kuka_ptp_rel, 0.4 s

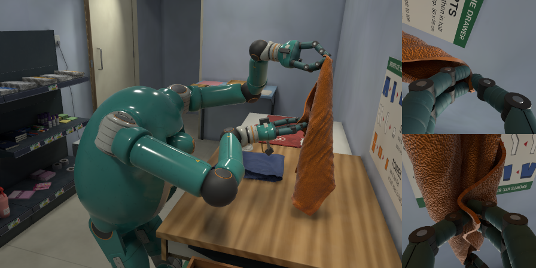R joints 86 33 -69 119 -25 -85 -7, 545 61 1167, 93 27 23, -27 96 -5, 0, tips 0 -5 146, 12 6 147, -12 5 147. L joints 92 56 -25 113 -137 67 65, 583 83 1378, 90 -44 -3, 17 29 94, 0, tips 0 9 147, 12 -7 148, -12 -7 147. Torso joints 458. Base. Camera 512 -995 1476, -26 91 -33, 96 29 3

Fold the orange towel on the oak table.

R: PTP_REL {A1 0.41, A2 4.42, A3 1.08, A4 3.97, A5 3.05, A6 2.52, A7 -1.61}
L: PTP_REL {A1 -8.58, A2 1.88, A3 5.84, A4 -0.29, A5 7.53, A6 -16.12, A7 -6.91}
